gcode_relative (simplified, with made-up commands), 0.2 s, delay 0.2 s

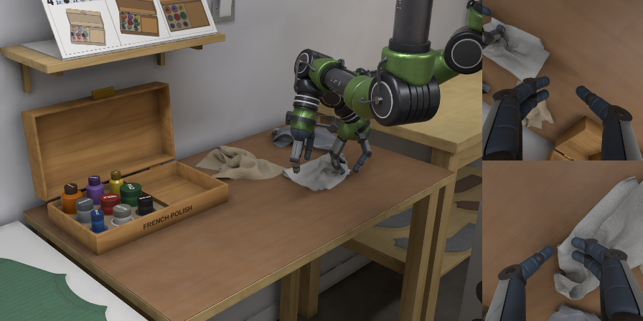R 432 -79 843, 3 4 -100, 47 88 5, 27, tips 0 -23 146, 12 22 146, -12 21 146. L 403 145 933, 20 -16 -97, -48 84 -24, 40, tips 0 29 146, 12 -28 147, -12 -28 147. Base. Camera -589 1169 1527, 71 -59 -39, -64 -77 1

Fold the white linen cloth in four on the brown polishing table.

T1 G91 G1 X0.0 Y0.0 Z0.0 A0.0 B0.0 C0.0 S24.8
T1 M100 (thumb) 0.0 3.2 -1.1
T1 M100 (index) 0.0 -1.7 -0.6
T1 M100 (middle) 0.0 -1.7 -0.6
T2 G91 G1 X0.0 Y0.0 Z0.0 A0.0 B0.0 C0.0 S40.2
